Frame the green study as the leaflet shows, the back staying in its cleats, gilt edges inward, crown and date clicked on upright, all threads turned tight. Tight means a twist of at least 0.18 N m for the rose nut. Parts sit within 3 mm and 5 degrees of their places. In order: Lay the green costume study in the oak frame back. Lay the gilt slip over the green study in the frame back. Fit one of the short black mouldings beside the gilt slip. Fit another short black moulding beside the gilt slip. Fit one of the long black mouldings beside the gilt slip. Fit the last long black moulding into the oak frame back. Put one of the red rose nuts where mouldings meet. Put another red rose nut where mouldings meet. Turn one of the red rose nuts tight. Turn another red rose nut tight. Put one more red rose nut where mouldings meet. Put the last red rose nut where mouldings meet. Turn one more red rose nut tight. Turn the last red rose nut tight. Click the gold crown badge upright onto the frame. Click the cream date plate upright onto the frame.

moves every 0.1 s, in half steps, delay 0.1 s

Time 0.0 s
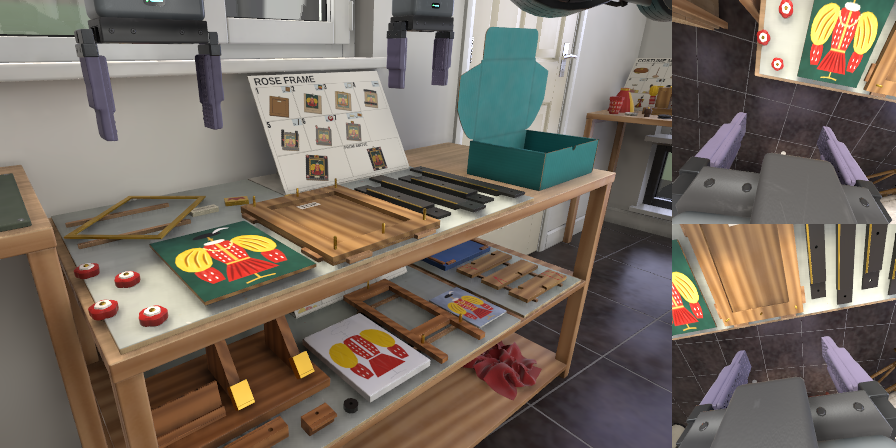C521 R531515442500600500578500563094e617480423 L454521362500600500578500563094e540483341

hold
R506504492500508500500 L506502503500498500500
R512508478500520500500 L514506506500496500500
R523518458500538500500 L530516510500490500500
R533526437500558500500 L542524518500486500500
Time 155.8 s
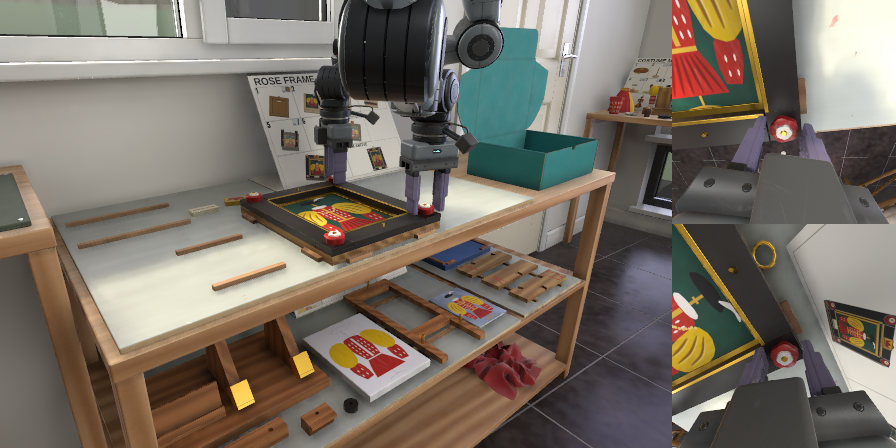C521 R495572501500600500446500584046e570495512 L538572447500600499584501554046e512501363

R500500500500396500500 L498500500500396502500
R502500500498396500500 L500500502500396500500
R502500500498394499500 L502500501502396500500
R498500500500394500500 L500500500502396501500
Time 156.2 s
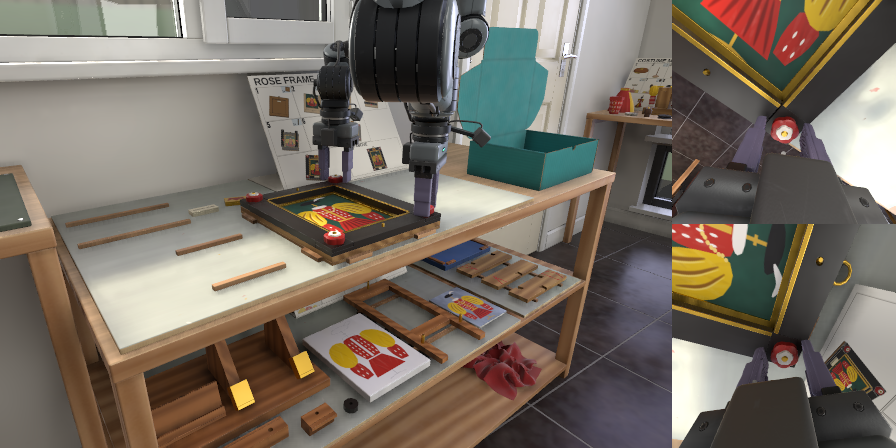C521 R495572501500600500402500519046e565489526 L538572447500600500519500598046e515501362

R498500500500396500500e481480538 L498500500500394502500
R502500500500394500500 L500498502500394500500
R500500500500394500500 L502500500500396500500
R500500500500394500500 L500500498500396502500e513500509
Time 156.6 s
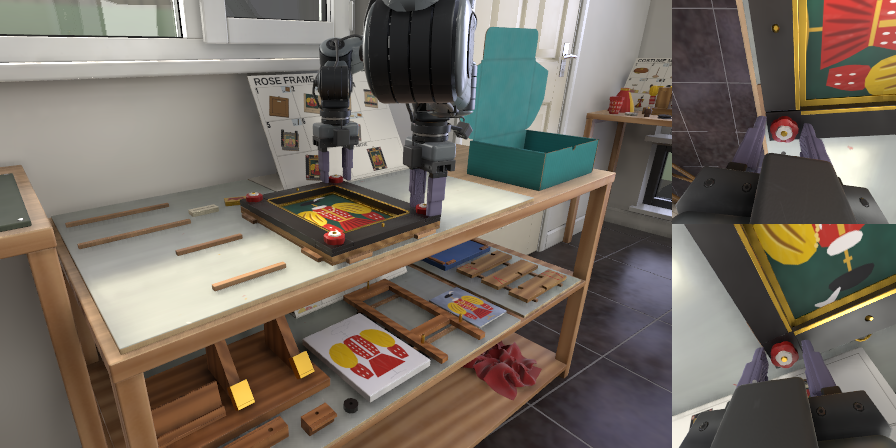C521 R495572501500600501418500442046e560484534 L538572447500600500442500581046e519501363

R500500500498394500500 L500500500500394502500
R500500500498396499500 L498500500500394502500
R500498500500396500500 L500500500500396500500
R500498500500394500500 L500500500500396500500e535496516
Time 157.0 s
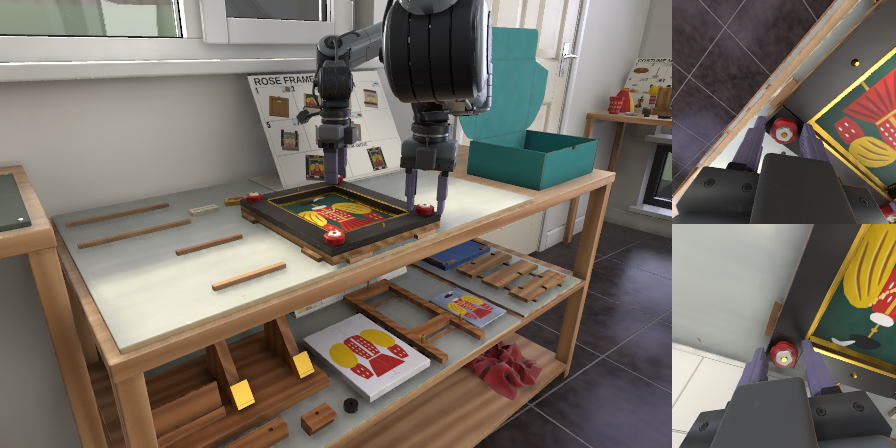C521 R494572501500600500486500401046e555479540 L538572447500600500401500513046e525501366

R500500500500394500500 L500502500500396502500
R500500500500402500500 L498500500500402502500
R500500500498440500500 L502500500500440500500
R500500500500480500500
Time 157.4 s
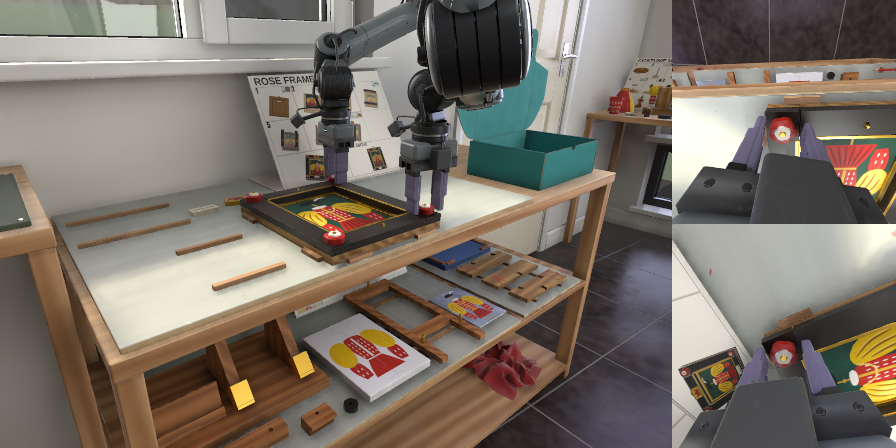C521 R495572501500600500550500413046e551475544 L538572447500600500414500449046e534499369

R500500500500496500500
R500500498500500500476 L498500500498502500476
hold
L500500500500500500500
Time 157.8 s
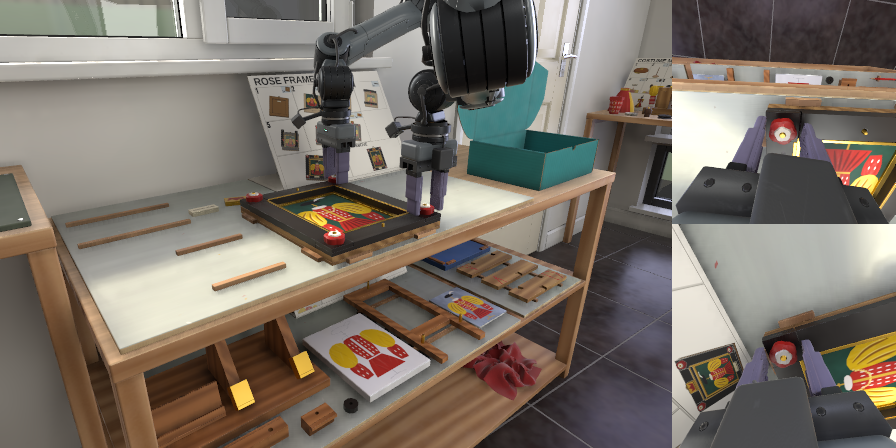C521 R495572501500600500551500414046e551475544 L538572447500600499414499449045e534499370

hold
hold
R500500500
hold
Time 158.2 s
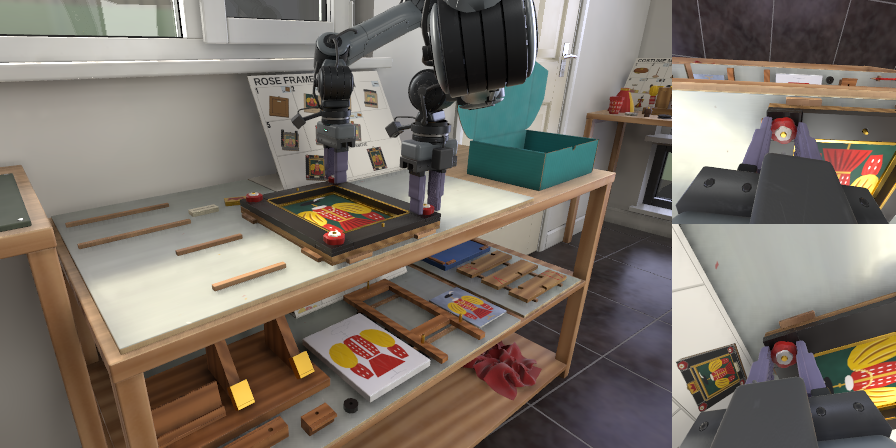C521 R495572502500600500551500414032e551475544 L538572447500600500414500449032e534499370

hold
R500500498500544500500e514512488 L500500500500546500500e467506490
R500500498500590500500 L500500500500590500500
R500500498500606500500 L500500500500606500500
R500500498500606500500 L500500500500606500500
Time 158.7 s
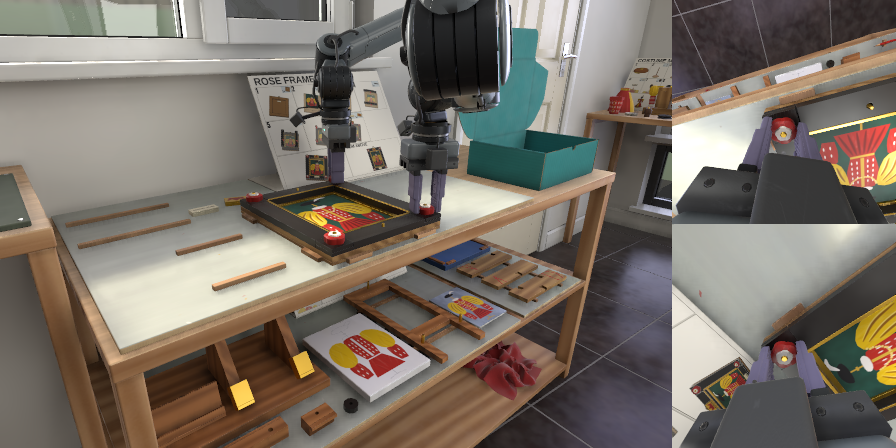C521 R495572502500600500500500400032e554479541 L538572447500600500400500500032e526500367

R500500498500606500500 L500500500500608500500
R500500498500606500500 L500500500500608500500
R498500499500608500500e525526469 L502500500498608500500
R498500499500606500500 L502500500498606500500
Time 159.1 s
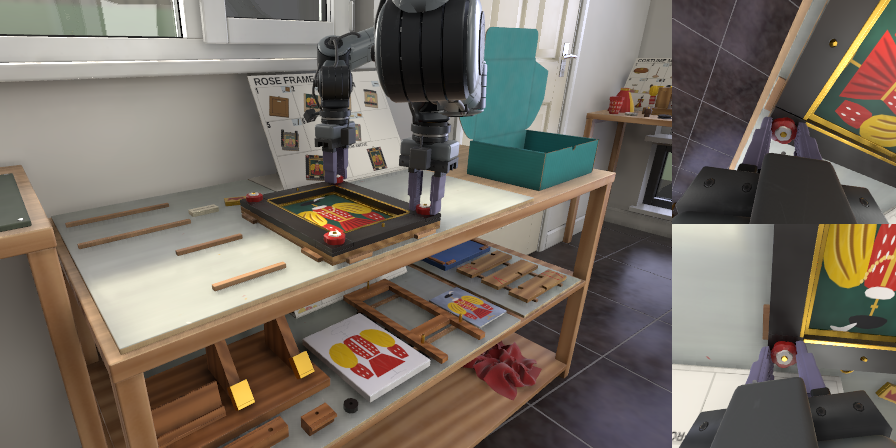C521 R495572502500600500427500431032e559483535 L538572447499600500432500573032e519501364

R498500499500606500500 L501500498500606500500
R498500499500608502500 L501500498500606500500
R498498499500608502500 L501500498498606500500
R498498499500606500500e523528453 L501500498498606500500
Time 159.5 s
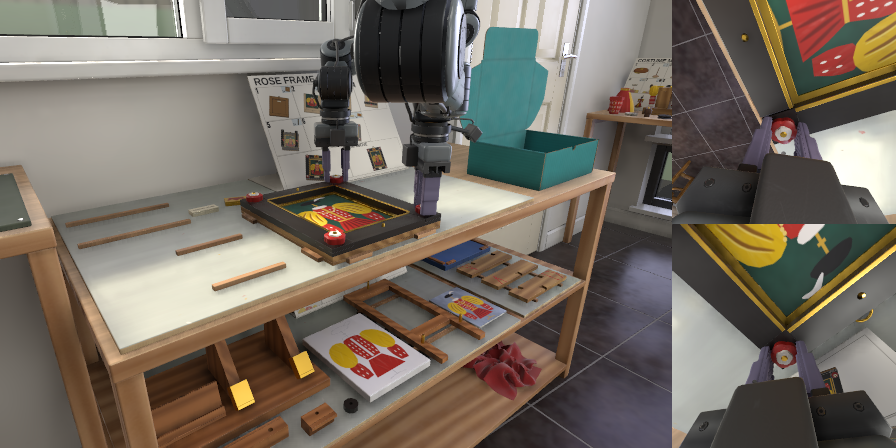C521 R495572502500600500400500506032e564488528 L538572448499600500506500600032e515501362

R498498499500606500500 L501500498498606499500
R498498499500606500500 L501500498498606499500
R496498501500606500500 L501500498498606500500
R496498501500606500500e520526429 L501500498498604500500
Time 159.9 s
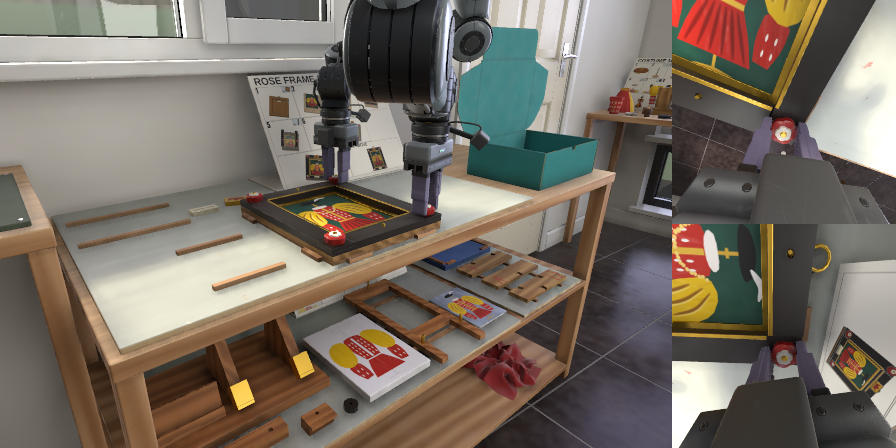C521 R495572501500600500436501576032e569494516 L538572448499600500577500564032e512501362

R496498501500606500500 L500500498498604500500
R496498501500606500500 L500500498498606500500
R496498501500606500500 L500500498498606500500e487500524
R496498501502606500500 L500500498498606500500
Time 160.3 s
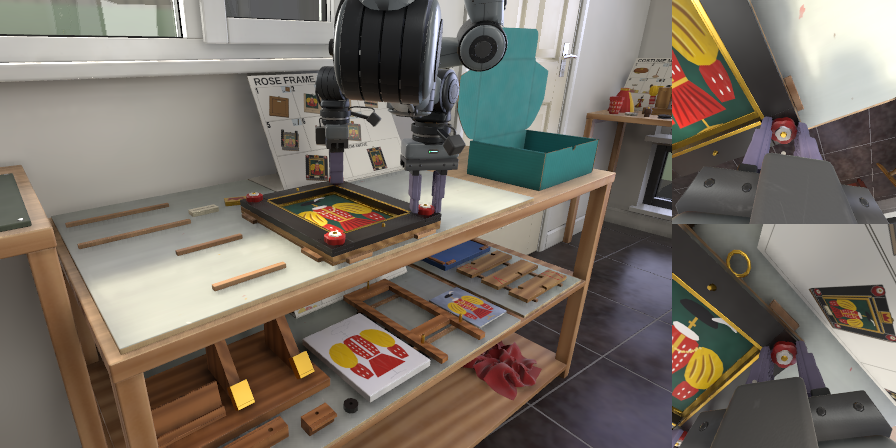C521 R495572501500600500511500599032e573498499 L538572448500600501599500488032e509501365

R496498501500608500500 L500498498499604502500
R496498501500606500500 L500498498499604502500
R496498501500606500500 L500498498499606502500
R496498501500606502500 L500498498498606500500
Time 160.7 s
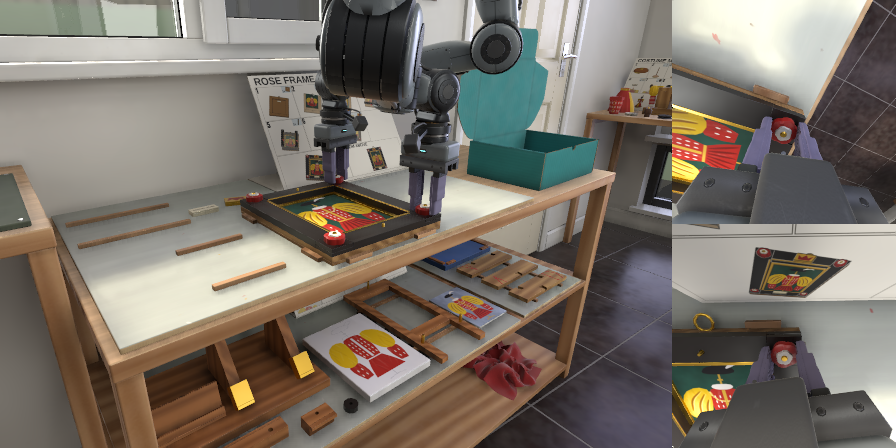C521 R495573501500600499580500560032e577499487 L538572447500600500560500420032e505501372

R496496501502604500500 L500498498498606500500e468492547
R496496501500604500500 L500498500498606500500
R496498501500606502500 L500500500498604500500
R496498501500606502500 L500500500498604500500
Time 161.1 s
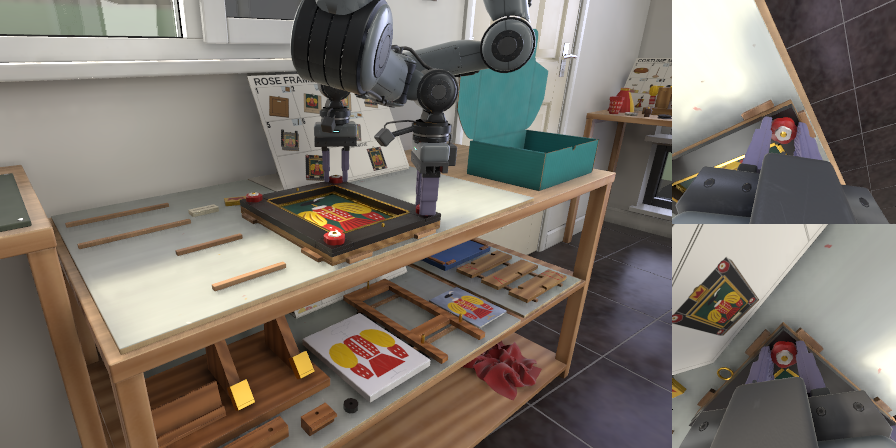C521 R495573501500600500598500483032e580499481 L538572447499600500483500401032e497498383

R496496499500604500500 L500498500500606500500
R496496499500604500500 L500498500498606500500
R496496501500606500500 L500498500498604500500
R498496500500606500500 L500498500498604500500
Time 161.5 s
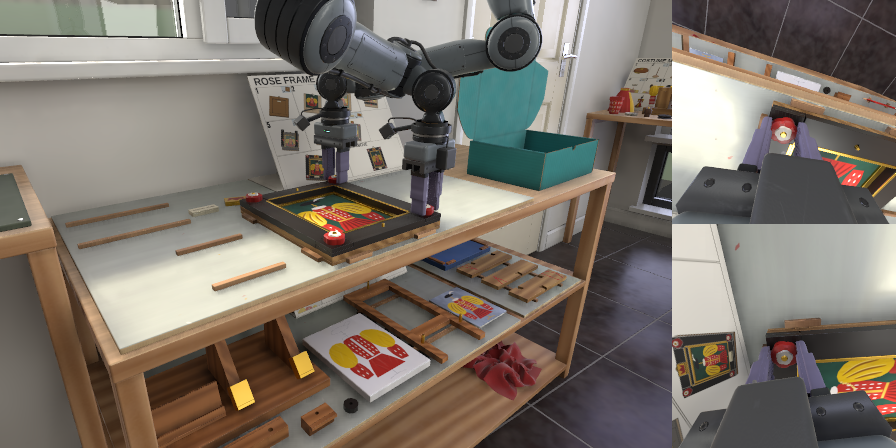C521 R495573501500600500555500416032e580498477 L538572447499600500417500445032e486492394

R498496500500604500500 L500498500498606500500
R496496499500598500514 L500498500498600500514
R496496499500560500500 L500498500498560500500
hold
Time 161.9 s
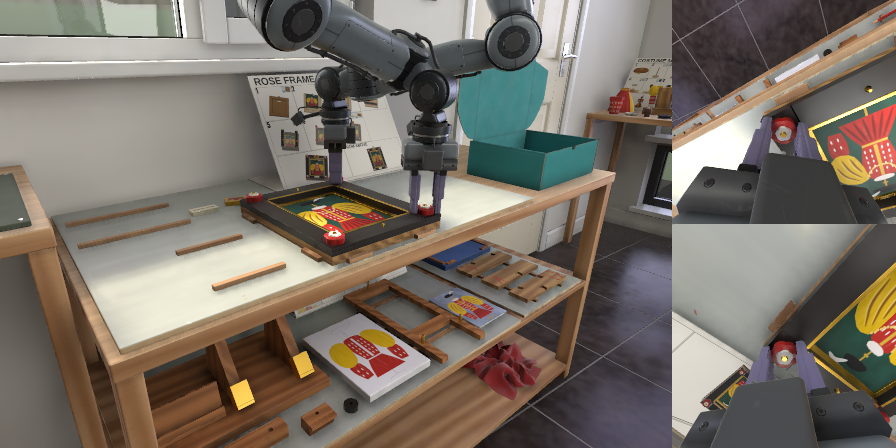C521 R495573501500600500491500400033e578499474 L538572447500600500400500508033e481486403

L502498500500502500500
R502500500500498500500
hold
hold
hold
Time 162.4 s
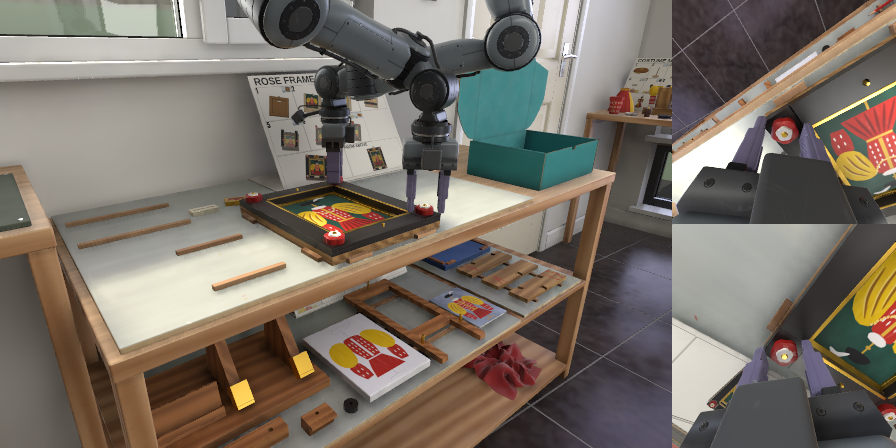C521 R495572502500600500491500400046e578499474 L538572447500600500400500509046e481486403

R500502498500456500500 L500500500500456500500
R500502498500412500500 L500500500500412500500e527532458
R502500500500398500500 L500502498500398500500
R500498502500398500500 L500500500500398502500
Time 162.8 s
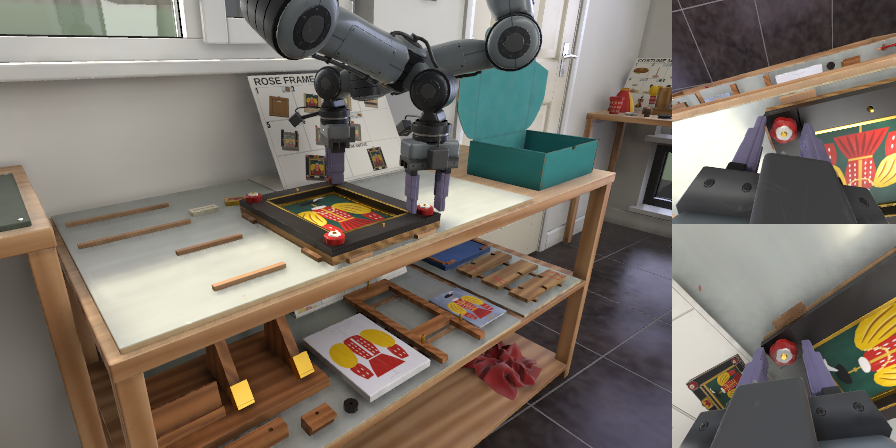C521 R495572501500600500542500409046e579498476 L538572447500600500409500458046e485491396

R499500502500398500500 L500500500500398502500
R500500500500398500500 L500500500500398500500
R500500500498400500500 L500500500500398500500
R500500500498400500500e494502516 L500500500500398502500
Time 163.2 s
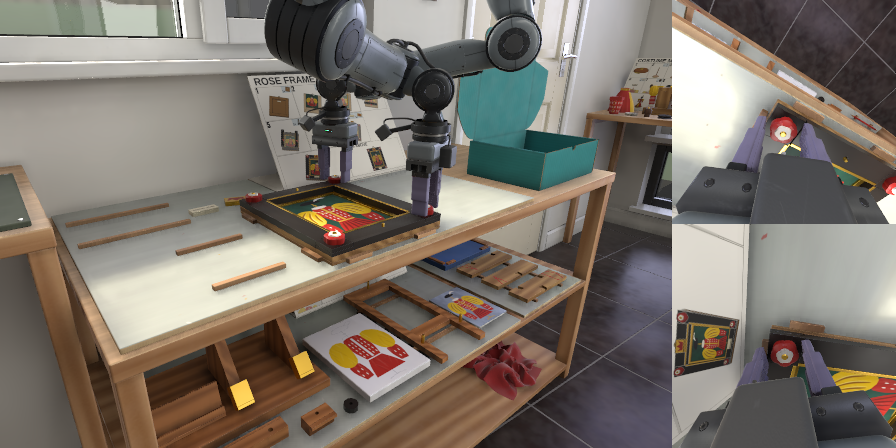C521 R495572502500600500594500466046e580498479 L538572447500600499466499406046e494497386

R500500500500398500500 L500500500502398501500e548520445
R500500502500398500500 L500500500502398501500
R500500498500400500500 L500500498500400502500
R500500500500398498500 L500500500500400502500
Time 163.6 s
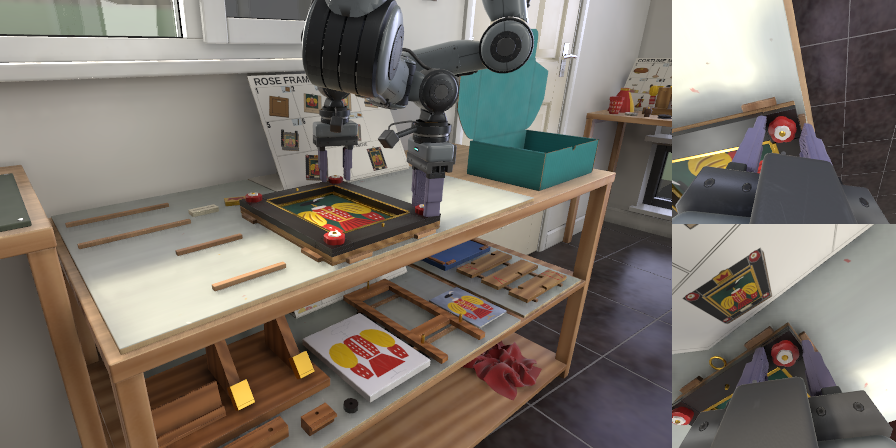C521 R494572501500600500591500542046e578499485 L538572447499600499543500410046e504500375

R500500502500398498500 L500500502502400500500
R498500500498400500500 L499500502502398501500
R500502498498400500500 L500500500502398501500
R500500502500398500500 L502498500502400500500
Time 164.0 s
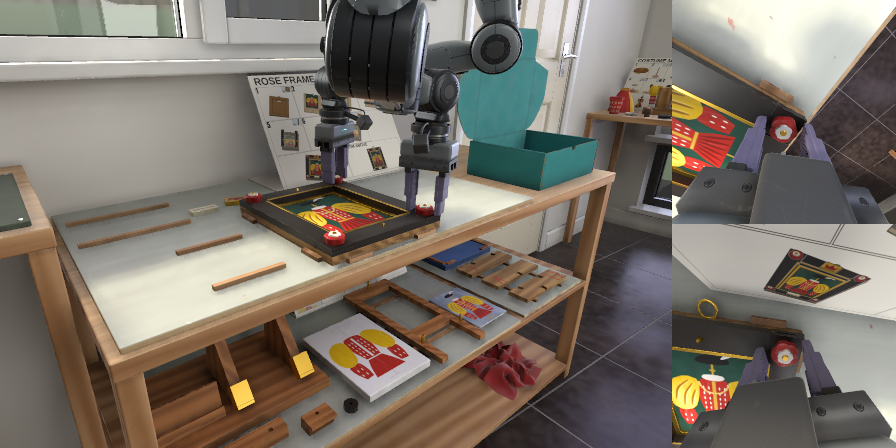C521 R494572501500600500534500594046e575499492 L538572447499600500594501466046e509501367

R500500500500398500500e478494563 L500500500500400500500
R500500500500400498500 L499500502500398502500
R500500502500400498500 L499500502502398501500
R500500498500398500500 L500500498502400501500
